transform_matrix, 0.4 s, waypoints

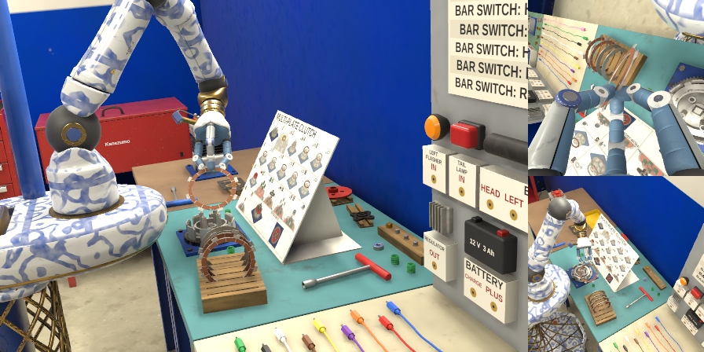R 342 3 1005, -24 -72 -65, 14 64 -76, 0, tips 0 -9 145, 5 4 143, -5 4 144. Base. Camera 115 -1289 1355, 25 93 -28, 95 -28 -9
matrix: -0.960 0.143 -0.241 0.342 0.275 0.637 -0.720 0.003 0.051 -0.757 -0.651 1.005; gripper: 0.000; thumb: 0.000 -0.009 0.145; index: 0.005 0.004 0.143; middle: -0.005 0.004 0.144
base: 0.000 0.000 0.000

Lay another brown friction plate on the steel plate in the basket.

matrix: -0.931 0.079 -0.357 0.358 0.366 0.224 -0.903 0.132 0.008 -0.971 -0.237 0.943; gripper: 0.027; thumb: 0.000 0.014 0.129; index: -0.020 -0.011 0.120; middle: 0.021 -0.013 0.120
